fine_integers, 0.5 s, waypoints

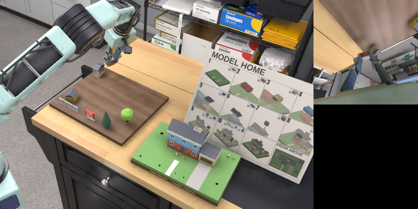R 608 311 97, -2 39 -92, -100 -7 -1, 26. Base. Camera 53 -676 865, 47 58 -66, 81 -59 6
60845,31069,9733,-20734,19348,4136,2645,0,0,0

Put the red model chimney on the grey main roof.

60664,21356,18622,-17131,22249,3381,1652,-3,-4,0
